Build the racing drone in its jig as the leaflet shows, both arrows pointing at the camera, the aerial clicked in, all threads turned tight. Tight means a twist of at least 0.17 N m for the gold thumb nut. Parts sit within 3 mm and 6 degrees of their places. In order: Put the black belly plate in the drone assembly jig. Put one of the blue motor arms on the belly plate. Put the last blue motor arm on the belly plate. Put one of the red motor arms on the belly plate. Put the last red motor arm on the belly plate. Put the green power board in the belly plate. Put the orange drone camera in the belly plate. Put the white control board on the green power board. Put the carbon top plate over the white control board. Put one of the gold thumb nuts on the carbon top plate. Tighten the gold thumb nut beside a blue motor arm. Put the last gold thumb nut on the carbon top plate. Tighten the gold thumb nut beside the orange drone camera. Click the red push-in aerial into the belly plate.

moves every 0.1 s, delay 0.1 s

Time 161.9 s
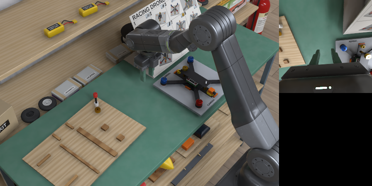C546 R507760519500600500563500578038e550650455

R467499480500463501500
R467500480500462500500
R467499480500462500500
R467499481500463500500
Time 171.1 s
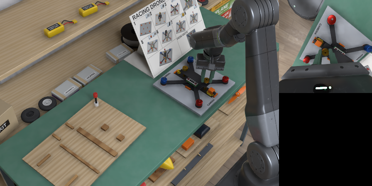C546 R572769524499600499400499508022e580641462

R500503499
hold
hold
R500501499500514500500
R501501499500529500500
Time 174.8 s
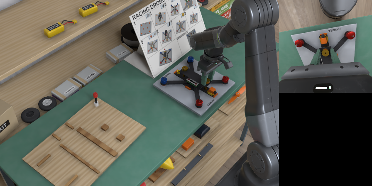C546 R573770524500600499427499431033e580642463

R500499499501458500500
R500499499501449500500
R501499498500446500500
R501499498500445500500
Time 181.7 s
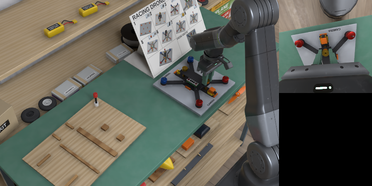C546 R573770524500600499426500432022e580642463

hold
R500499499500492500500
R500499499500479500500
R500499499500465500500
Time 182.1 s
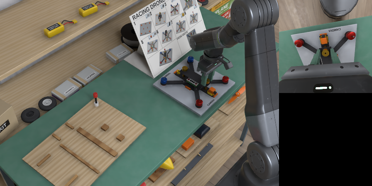C546 R573770524500600499430499429033e580642463

R501499499500453500500
R501499499500447501500
R500499499500445501500
R500499499500445500500
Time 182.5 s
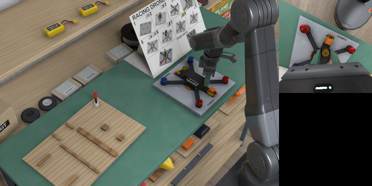C546 R573770524500600499487499401033e580642463

R500499499500445500500
R500499499500445500500
R500499499500445500500
R500499498500444501500
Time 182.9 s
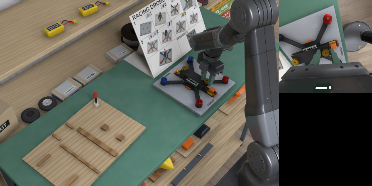C546 R573770524500600499564499423033e579642463

R500499499500444501500
R501499499501445500500
R501500499501445500500
R500499498500445500500
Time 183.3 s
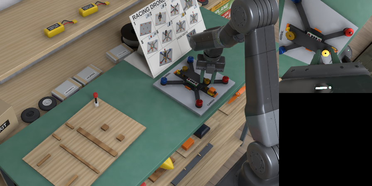C546 R573770524500600500600500496033e580642463

R500499499500445500500
R500499499500445500500
R500499499500445500500
R500499498500444500500
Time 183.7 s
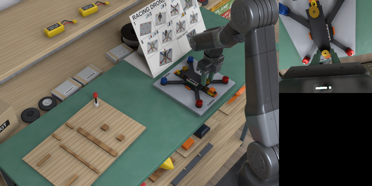C546 R573770524500600500570500571033e580642463

R500499498500444500500
R500499499500445500500
R500500499500445501500
R501500499501445501500
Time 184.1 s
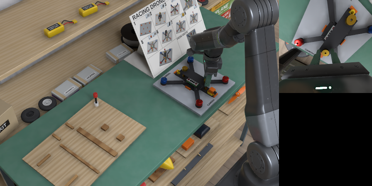C546 R572770524500600500494500600033e580642463

R501499499501445500500
R500499499500445500500
R500499499500444500500
R501499499500449500500
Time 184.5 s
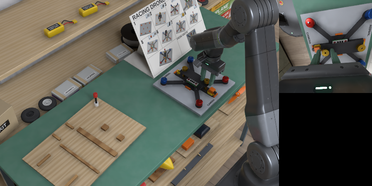C546 R573770524500600499423500563033e580642463

R500499498501459500500
R500499499501473501500
R500499499500487501500
hold
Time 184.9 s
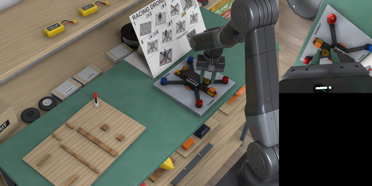C546 R573770524499600500400499507033e580642463

hold
hold
R501499499500501500467
hold
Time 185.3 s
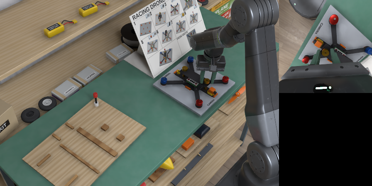C546 R573770524499600499400499504033e580642463

hold
hold
R500499498
hold
R500499498500507500500
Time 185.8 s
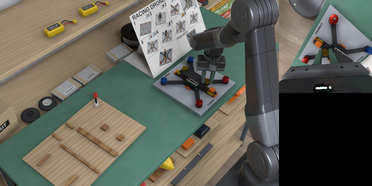C546 R573770524499600499400499504022e580642463

R500499498500520500500
R500499499500535500500
R500499499500547500500
R500499499500553500500
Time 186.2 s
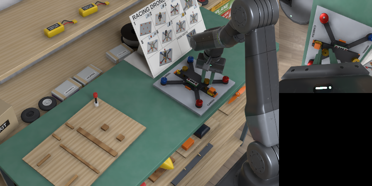C546 R573770524499600500409499541022e580642463

R500499499500555500500
R500499499500555499500
R500499499500555499500
R500500499500556500500
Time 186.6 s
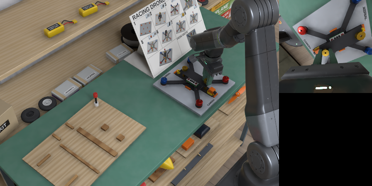C546 R573770524500600500468500595022e580642463

R501500499500556500500
R501499499499555500500
R500499499499555500500
R500500499500555500500
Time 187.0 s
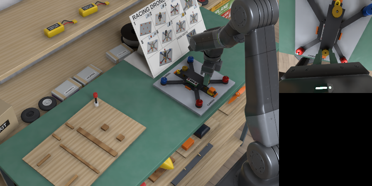C546 R573770524500600500549500587022e580642463

R500500499500555500500
R501500499500556500500
R501500499500556500500
R500500499500555500500
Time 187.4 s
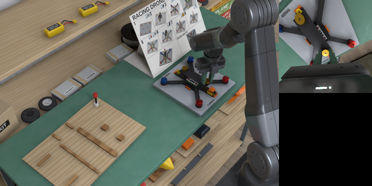C546 R573770524500600500598500522022e579642463

R500500499500555500500
R501500499500556500500
R501500499500556500500
R501500499500555500500
